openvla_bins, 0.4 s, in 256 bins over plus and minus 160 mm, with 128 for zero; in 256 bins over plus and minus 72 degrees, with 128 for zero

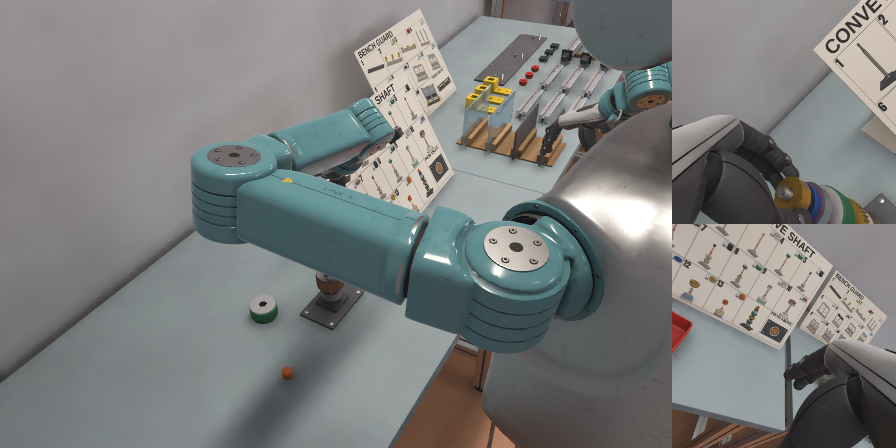R 468 -128 1147, 6 79 61, -54 -49 69, 96, tips 15 -12 123, 21 106 124, 4 106 125. L -22 -27 1019, 6 79 61, 81 31 -49, 26, tips 14 -26 124, 24 -66 125, 6 -66 125. Base. Camera 844, -6 -79 -61

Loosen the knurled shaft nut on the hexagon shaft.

128 128 128 128 128 128 255 128 128 128 128 128 128 128 128 128 128 129 128 123 63 79 29 128 130 128 129 128 128 127 128 128 128 128 128
